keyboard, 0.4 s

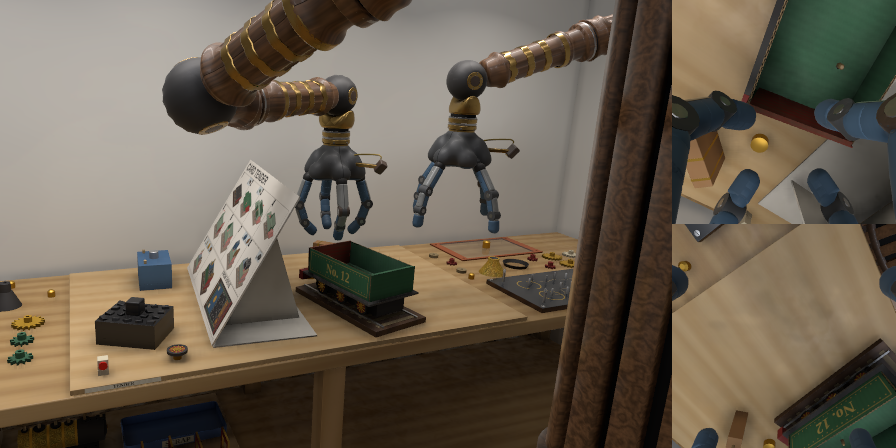R 269 281 1222, 0 100 0, -80 0 -61, 195, tips 0 -107 179, 107 0 179, 0 107 179, -107 0 179. L 7 323 1226, 1 100 -1, 26 -1 -97, 73, tips 0 47 179, 44 0 179, 0 -45 179, -44 0 179. Base. Camera 479, 1 25 97, 100 -5 0

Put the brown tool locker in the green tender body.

R> x1 L> d2 f4 w45 q3 x11 thumb 0 -1 0 index -5 0 -2 middle 0 4 -2 ring 6 0 -2
